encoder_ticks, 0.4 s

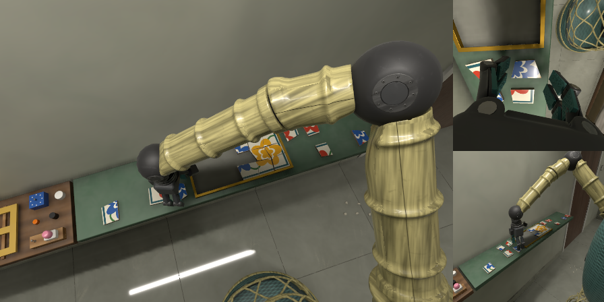R joints 135 7 51 109 132 55 7, 609 120 53, 0 -1 -100, -90 43 -1, 76. Torso joints 505. Base. Camera 320 42 856, 39 -13 -91, -39 -92 -4
3585,2123,2629,3283,3548,2669,2129,76,505,0,0,2048

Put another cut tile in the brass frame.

3581,2123,2630,3282,3549,2665,2131,76,505,0,0,2048
